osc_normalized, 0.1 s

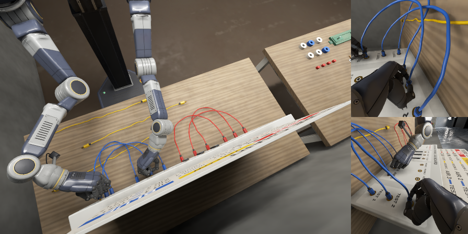R 744 -180 220, 77 1 -64, -1 100 0, 3, tips 18 34 106, 18 59 108, 6 46 62, -10 44 56, -22 42 51. L 744 -1 71, 76 0 -64, 0 100 0, 3, tips 17 -34 107, 18 -59 108, 7 -45 62, -10 -43 56, -22 -42 51. Base. Camera 742 43 868, -24 20 -95, 39 92 9

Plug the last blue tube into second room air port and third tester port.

[-0.006, 0.001, 0.000, 0.000, 0.000, 0.000, 0.87, -0.001, -0.010, 0.003, -0.001, 0.010, 0.000, 0.000, 0.000, 0.000, 0.000, 0.000, 0.000, 0.000, 0.000, 0.000, -0.003, 0.001, -0.001, 0.000, 0.000, 0.000, 0.88, -0.001, 0.011, 0.003, -0.001, -0.010, 0.000, 0.000, 0.000, 0.000, 0.000, 0.000, 0.000, 0.000, 0.000, 0.000, 0.000, 0.000, 0.000]
